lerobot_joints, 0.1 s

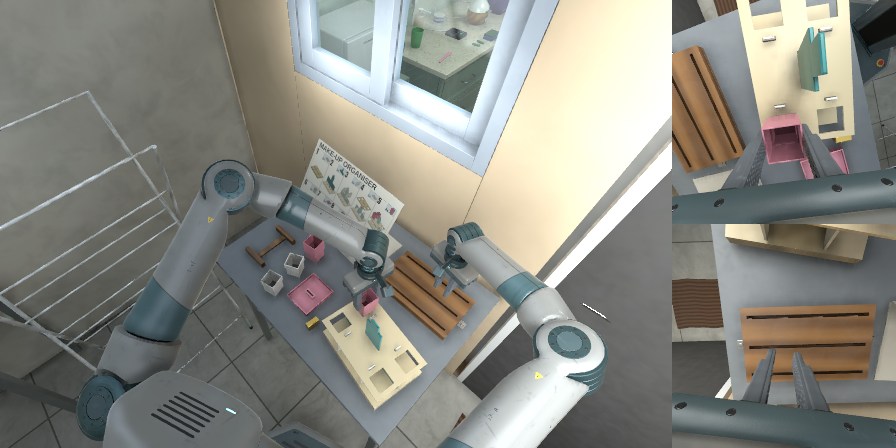R joints 104 32 -118 81 105 -72 75, 704 -239 119, 1 0 -100, 52 86 0, 27. L joints 115 4 -121 97 115 -61 138, 554 -49 155, 0 0 -100, -85 52 0, 51. Torso joints 735. Base. Camera 111 -179 1088, 55 27 -79, 43 -90 -2
{"right_j1.pos": 103.8, "right_j2.pos": 31.8, "right_j3.pos": -117.8, "right_j4.pos": 81.2, "right_j5.pos": 104.9, "right_j6.pos": -71.7, "right_j7.pos": 75.3, "right_grip.pos": 21, "left_j1.pos": 115.3, "left_j2.pos": 4.2, "left_j3.pos": -120.7, "left_j4.pos": 97.3, "left_j5.pos": 114.8, "left_j6.pos": -61.0, "left_j7.pos": 138.2, "left_grip.pos": 40, "t1.pos": 734.7, "forward.pos": 0.0, "left.pos": 0.0, "turn_left.pos": 0.0}

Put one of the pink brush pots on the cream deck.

{"right_j1.pos": 103.8, "right_j2.pos": 31.8, "right_j3.pos": -117.8, "right_j4.pos": 81.2, "right_j5.pos": 104.9, "right_j6.pos": -71.7, "right_j7.pos": 75.3, "right_grip.pos": 21, "left_j1.pos": 114.7, "left_j2.pos": 4.1, "left_j3.pos": -121.1, "left_j4.pos": 97.4, "left_j5.pos": 114.2, "left_j6.pos": -60.4, "left_j7.pos": 138.6, "left_grip.pos": 32, "t1.pos": 734.7, "forward.pos": 0.0, "left.pos": 0.0, "turn_left.pos": 0.0}
